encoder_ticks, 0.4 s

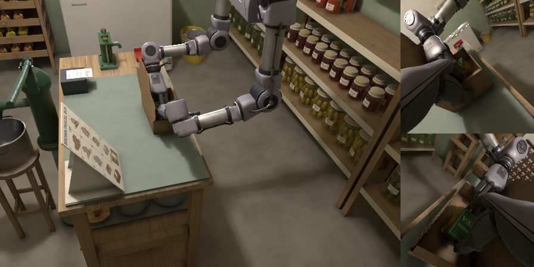R joints -1 -5 86 -148 90 82, 348 -36 864, 0 0 -100, -11 99 0, 81, tips 15 0 124, 25 98 125, 5 95 125, -12 42 56, -28 39 51. L joints -7 8 85 -124 80 83, 326 100 855, 1 -17 -99, -5 98 -17, 5, tips 16 -41 123, 22 -61 125, 5 -60 124, -12 -43 55, -28 -40 51. Torso joints 599. Base. Camera 518 1134 1726, -22 -72 -66, -97 24 6
2041,1990,3025,359,3069,2986,81,15,0,124,25,98,125,5,95,125,-12,42,56,-28,39,51,1966,2139,3014,633,2957,2988,5,16,-41,123,22,-61,125,5,-60,124,-12,-43,55,-28,-40,51,599,0,0,2048

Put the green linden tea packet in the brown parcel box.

2044,1991,3010,359,3062,2976,66,16,14,125,24,89,126,5,92,126,-12,42,56,-27,39,51,1966,2139,3014,634,2957,2988,0,17,-53,119,21,-51,121,5,-53,120,-12,-43,55,-28,-40,51,599,0,0,2048
